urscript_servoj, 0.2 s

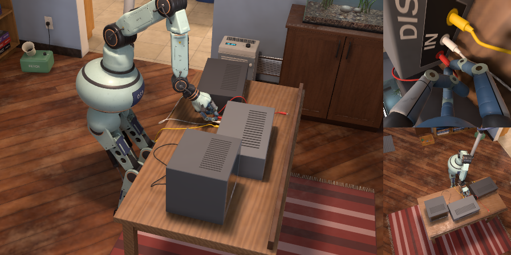R joints 21 40 128 -46 -43 -150, 481 -78 52, 67 23 -71, -74 14 -65, 18, tips 0 28 102, 9 9 144, -7 7 144. Torso joints 276. Base. Camera 875 -1885 1307, -22 78 -58, 95 30 3
servoj([0.3695, 0.6894, 2.2383, -0.7998, -0.7532, -2.6185])
rq_move(223)
set_thumb([0.000, 0.028, 0.102])
set_index([0.009, 0.009, 0.144])
set_middle([-0.007, 0.007, 0.144])
set_torso([0.276])
set_base([0.000, 0.000, 0.0000])

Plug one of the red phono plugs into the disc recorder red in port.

servoj([0.3597, 0.6920, 2.2205, -0.7960, -0.7455, -2.6086])
rq_move(248)
set_thumb([0.000, 0.028, 0.101])
set_index([0.002, 0.004, 0.141])
set_middle([0.000, 0.003, 0.139])
